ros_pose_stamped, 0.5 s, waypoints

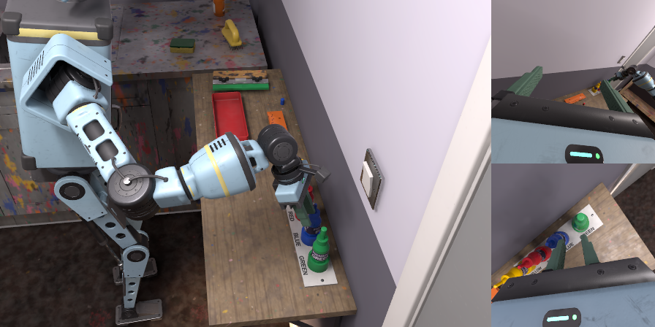R 497 -601 1051, 33 -21 -92, -54 -84 0, 30. L 472 210 1313, 67 -73 -11, -72 -68 13, 110. Base. Camera 178 -1293 1898, 18 72 -68, 97 -24 0
right_pose: {position: {x: 0.4972, y: -0.6008, z: 1.0508}, orientation: {x: 0.940, y: -0.275, z: 0.192, w: 0.057}}
right_gripper: {position: 0.0300}
left_pose: {position: {x: 0.4724, y: 0.2102, z: 1.3128}, orientation: {x: 0.700, y: -0.252, z: 0.593, w: 0.308}}
left_gripper: {position: 0.1100}
base: {forward: 0.0000, left: 0.0000, turn_left: 0.000}

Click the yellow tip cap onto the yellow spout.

right_pose: {position: {x: 0.4405, y: -0.4196, z: 1.0240}, orientation: {x: 0.973, y: -0.128, z: 0.189, w: 0.025}}
right_gripper: {position: 0.0315}
left_pose: {position: {x: 0.4724, y: 0.2107, z: 1.3126}, orientation: {x: 0.700, y: -0.251, z: 0.593, w: 0.308}}
